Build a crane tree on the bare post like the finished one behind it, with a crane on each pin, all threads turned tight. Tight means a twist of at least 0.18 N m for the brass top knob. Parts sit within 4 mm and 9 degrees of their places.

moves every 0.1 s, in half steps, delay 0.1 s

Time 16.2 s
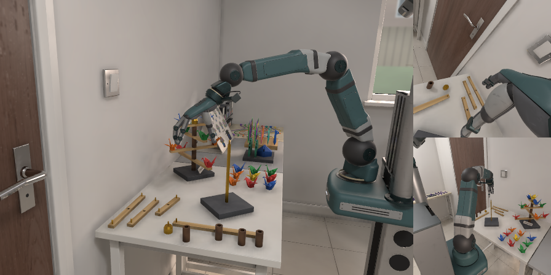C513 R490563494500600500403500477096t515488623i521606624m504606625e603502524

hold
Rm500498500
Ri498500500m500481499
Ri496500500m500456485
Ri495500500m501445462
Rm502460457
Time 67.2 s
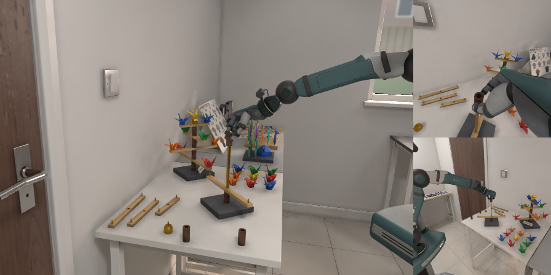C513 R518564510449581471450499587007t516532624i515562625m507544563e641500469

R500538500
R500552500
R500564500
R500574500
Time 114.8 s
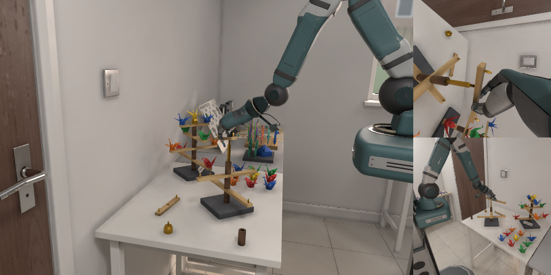C513 R515565519478573565405500469007t517531625i516561626m507545564e589446480

R498502498513492505500
R498496498506496501500
R500484500t499507498
R502476500
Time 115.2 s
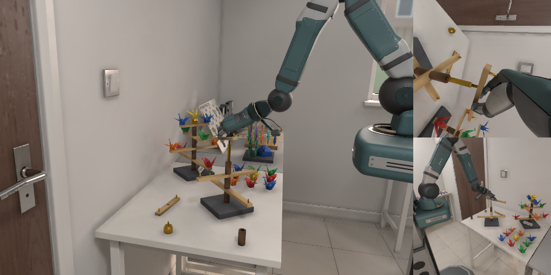C513 R514565519471564571407500462007t517531625i516561626m507545564e587447481

R503478497500500502500
R504484491
R510492474500496500500
R518496459500492500500
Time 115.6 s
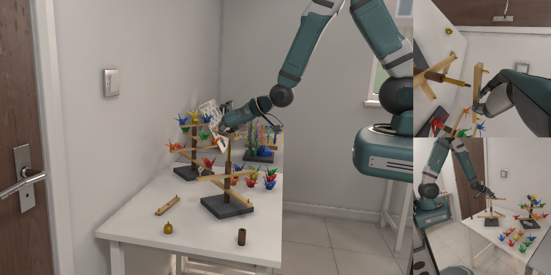C513 R515561517470564571408499462007t515531625i516561626m507545564e590445479

R520498455500492500500
R517498463500492500500
R509500477
hold
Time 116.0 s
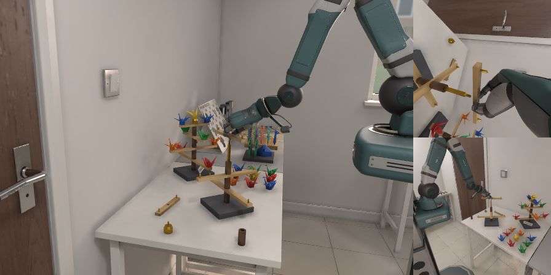C513 R518560509466563570410500457007t515531625i516561626m507545564e593443476

hold
R500500500
hold
R500506500503500505500
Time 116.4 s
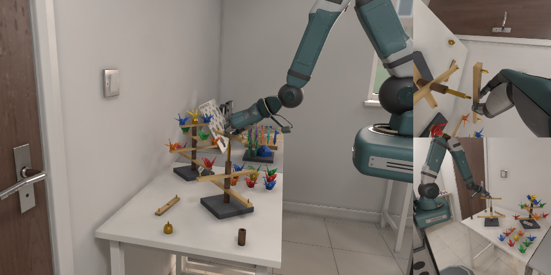C513 R518560508466563569410500456007t515531625i516561626m507545564e593443475

R500512500506498510500
R500518498504498509500
R500518498503500507500
R500520500502500502500
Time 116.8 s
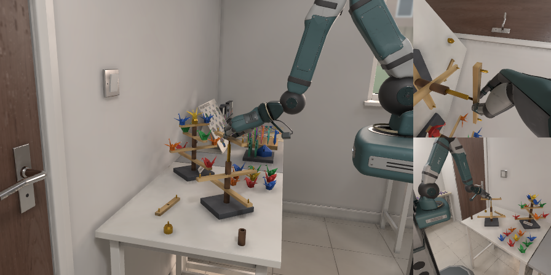C513 R518563508462560571410496456007t515531625i516561626m507545564e589445477

R500520500
R500520500t501507498
R500520500
R500520500
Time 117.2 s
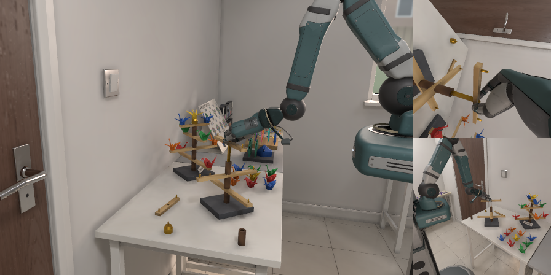C513 R518567508462559571411496456007t515531625i516561626m507545564e585448478

R500526500
R500536500
R500546500
R500546500
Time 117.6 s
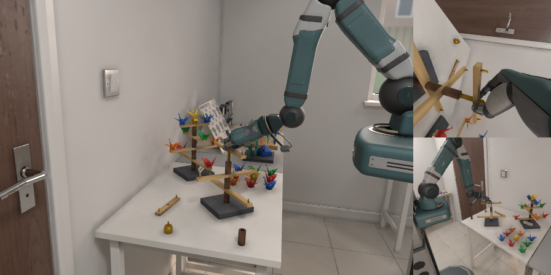C513 R518573508462559571411496456007t516531624i516561626m507545564e579452480

R500540500
R500532500502500500500
R500524500502498502500
hold
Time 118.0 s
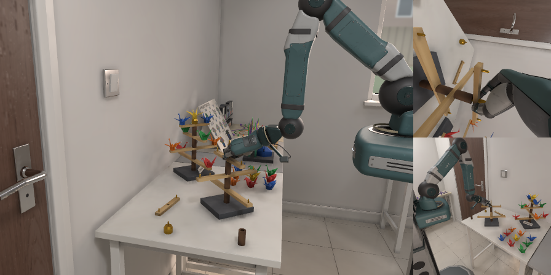C513 R518581508462559571411496455007t516531624i516561626m507545564e571460483

hold
R500500500500500500500
R500502500
Rt501505499i500495499
Rt501502500i500498500
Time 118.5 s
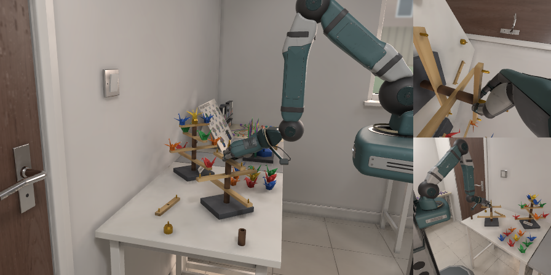C513 R518582508461558572411495455007t515531624i516561626m507545564e570462484

R500500500t500499500i500501500
Rt500497500i500503500
Rt500495500i500505500
Rt500491500i500509499m500501503
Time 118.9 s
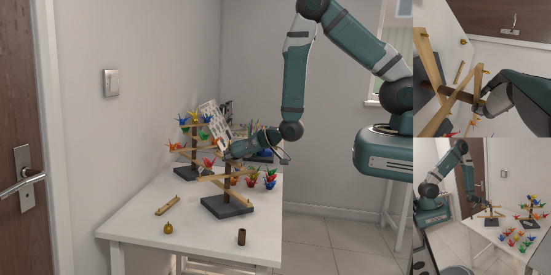C513 R518582508461558572411495455009t515529625i516563626m507545564e570462484

Rt500495500i500507499m500501504
Ri499503499m500499506
Rm499499505
Rt500501500m499499505
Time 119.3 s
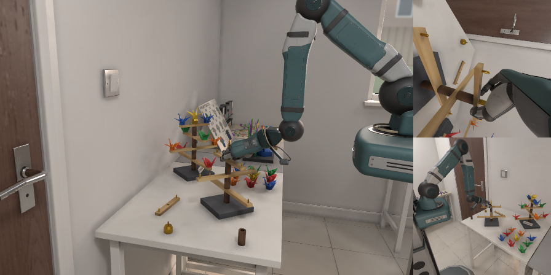C513 R518582508461558572411495455020t515522625i515571625m507545569e570462484

Rm500500502
Rm500500502
R503498497m500500502
R507488485500496500500
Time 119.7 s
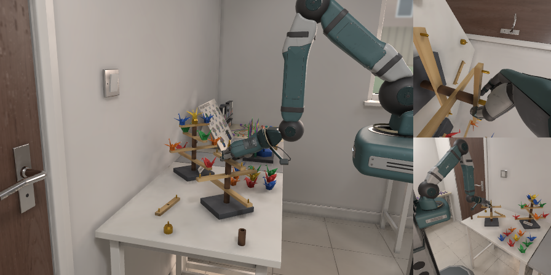C513 R518582508461558572411495455019t515523625i515571625m506544573e570462484

R512478474
R508470467494496501500
R493466466483500502500
R468476468466508505500
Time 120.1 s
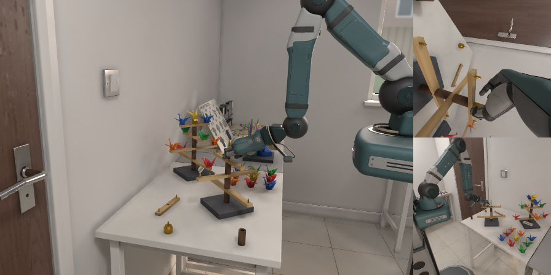C513 R520578504459559570412494453019t515523625i515571625m506543574e573458480

R447490472451518507500
R438502476445524508500
R440510474443526507500
R455518471441528507500
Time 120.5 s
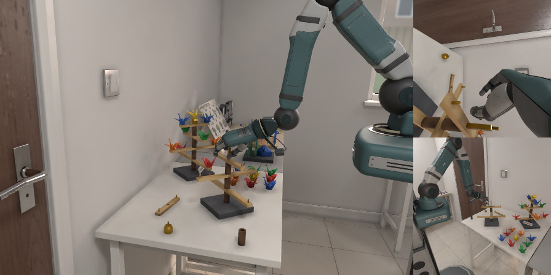C513 R511576497463576553408478468019t515523625i515571625m506543574e576454477

R470524469441530505500
R492528463443530506500
R510532457443530506500
R529538453444530504500
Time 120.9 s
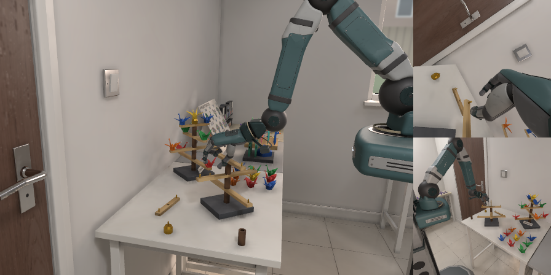C513 R504581490468591524406467499019t515523625i515571625m506543574e572457476

R544542451446530504500
R555546447446530502500
R562550444444532502500
R566556443444532502500
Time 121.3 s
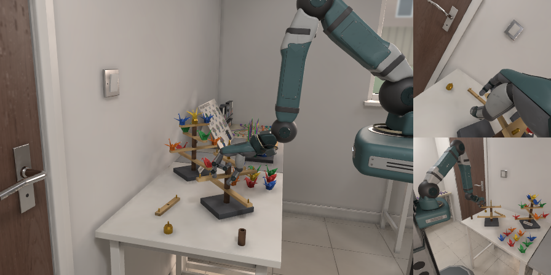C513 R513590478467594494410471533019t515523625i515571625m506543574e567462474

R567560441445530500500
R558560443449528497500
R547558447458522497500
R530552458470514497500
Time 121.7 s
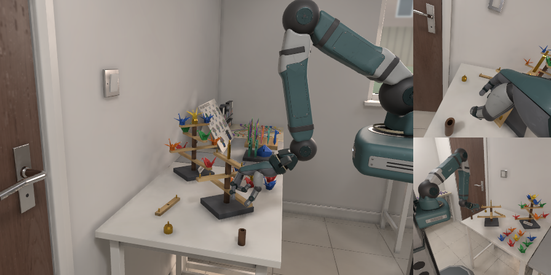C513 R525600467463588469419487557019t515523625i515571625m506543574e557474471

R515542471482506498500
R504524484
hold
R500500500
